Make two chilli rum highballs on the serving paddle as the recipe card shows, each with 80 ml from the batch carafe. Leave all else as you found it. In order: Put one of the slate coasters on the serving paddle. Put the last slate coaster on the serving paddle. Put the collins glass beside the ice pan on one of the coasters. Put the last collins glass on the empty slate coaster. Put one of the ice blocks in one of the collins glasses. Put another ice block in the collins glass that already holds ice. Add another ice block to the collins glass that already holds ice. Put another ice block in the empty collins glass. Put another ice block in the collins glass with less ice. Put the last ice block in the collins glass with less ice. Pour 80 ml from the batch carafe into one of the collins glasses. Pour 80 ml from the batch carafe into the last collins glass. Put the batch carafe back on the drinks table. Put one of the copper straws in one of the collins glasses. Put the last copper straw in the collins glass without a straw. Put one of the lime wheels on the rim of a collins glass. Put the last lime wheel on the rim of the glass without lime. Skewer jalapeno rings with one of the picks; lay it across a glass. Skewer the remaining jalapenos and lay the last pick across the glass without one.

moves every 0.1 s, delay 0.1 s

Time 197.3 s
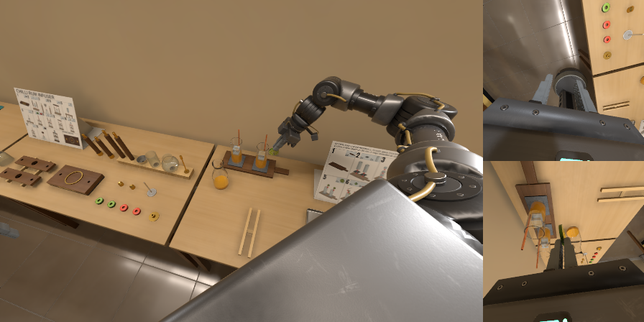C551 R534640380458591503491500400005e609571339 L361612273500600500569500572042e355525216 E470551

R459506539501508500500
R459508538501507500500
R461511534501505499500
R464513529
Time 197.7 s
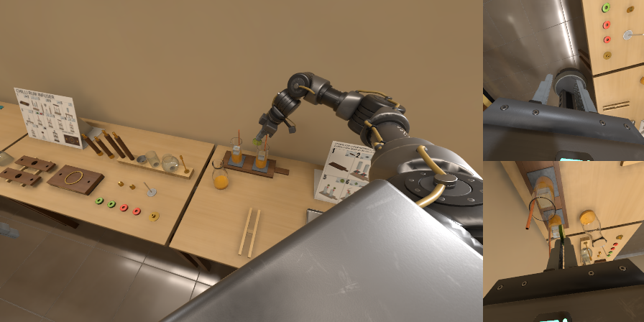C551 R517642396459591508478499402005e589575349 L361612273500600500569500572042e355525216 E470551

R471514523
R478512518501500500500
R485510512
R491506507
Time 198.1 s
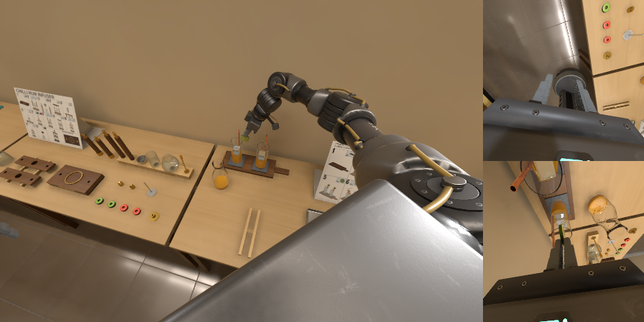C551 R505647405459591509476499403005e570576353 L361612273500600500569500572042e355525215 E470551

R496503503
hold
hold
hold
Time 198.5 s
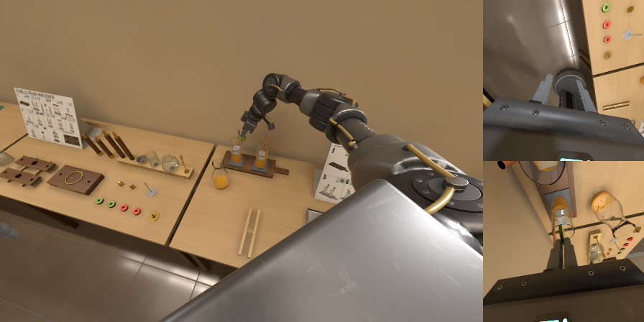C551 R501649408459591510476500403005e566577354 L361612273500600500569500572042e355525216 E470551

hold
hold
hold
R500507501
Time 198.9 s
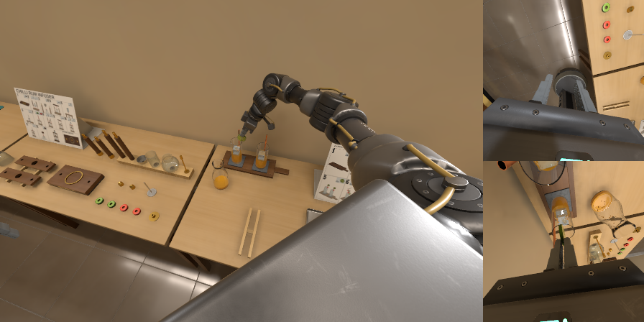C551 R501649408459591510476500403005e566577354 L361612273500600500569500572042e355525216 E470551

R500514501
R500517501
R500515500
R501514500
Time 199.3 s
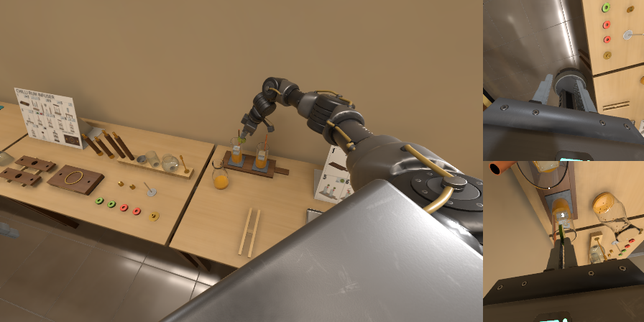C551 R501653409459591510476500403005e564578353 L361612273500600500569500572042e355525216 E470551

R501512500
R501512499
R501512499
R501511500
